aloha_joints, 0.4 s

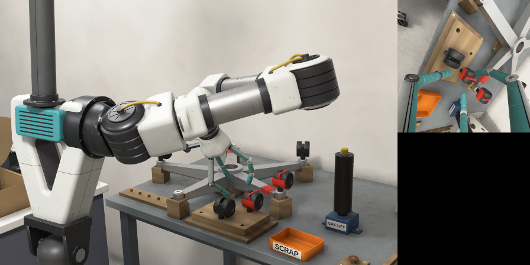R joints 125 59 -118 136 -114 75 -92, 481 -212 138, 50 -7 -86, 85 -13 51, 63, tips 0 -38 199, 33 18 199, -33 19 199. Torso joints 275. Base. Camera -840 -948 727, 81 52 -28, 53 -85 -4
[2.173, 1.030, -2.066, 2.368, -1.983, 1.304, -1.600, 0.36, 0.000, -0.038, 0.199, 0.033, 0.018, 0.199, -0.033, 0.019, 0.199, 0.275, 0.000, 0.000, 0.000]

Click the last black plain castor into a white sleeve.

[2.118, 0.908, -2.048, 2.486, -2.017, 1.362, -1.362, 0.36, 0.000, -0.038, 0.199, 0.033, 0.019, 0.199, -0.033, 0.019, 0.199, 0.274, 0.000, 0.000, 0.000]
